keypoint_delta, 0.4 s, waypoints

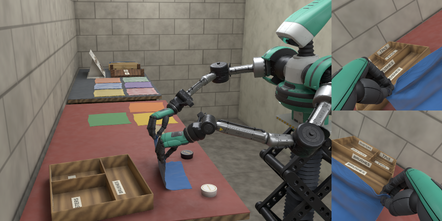R -41 505 1340, -20 93 -31, -89 -31 -35, 0, tips 17 45 123, 23 56 126, 4 53 125, -12 49 121, -28 51 109. L -7 506 1129, -29 93 21, 95 31 -4, 0, tips 12 -44 124, 21 -48 125, 3 -50 126, -13 -47 122, -27 -49 109. Base. Camera 641, 0 28 96, 100 0 0

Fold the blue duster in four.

R478518496500499500500499500t501519491i498484494m500495497r500500500l500500500 L478518497499500499499500499t506474488i498515493m501509495r500499499l500500500 B500500500
